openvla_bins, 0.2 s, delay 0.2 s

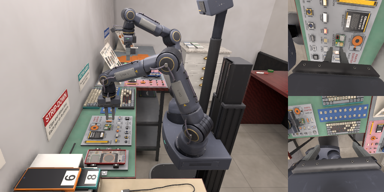R -92 -240 1119, -3 90 44, -4 -44 90, 110. L -179 113 998, -3 90 44, -100 -1 -4, 21. Base. Camera 604, 3 -90 -44

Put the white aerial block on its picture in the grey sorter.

128 128 128 128 128 128 255 124 129 144 128 128 128 38 128 128 128
